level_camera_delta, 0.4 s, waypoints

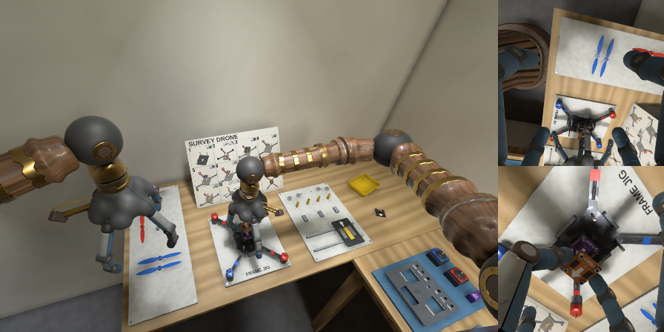R 35 755 497, 2 100 0, -94 2 -34, 38, tips 0 -28 179, 121 0 174, 0 29 178, -121 0 174. L -242 532 317, 0 100 0, -97 0 23, 150, tips 0 85 179, 85 0 179, 0 -85 179, -85 0 179. Base. Camera 852, 4 68 74, 100 -6 0

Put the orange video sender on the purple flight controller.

R493504497500500501485t500505498i501500500m500494497r500500500 L501500500500500500501t500500500i500500500m500500500r500500500 B500500500
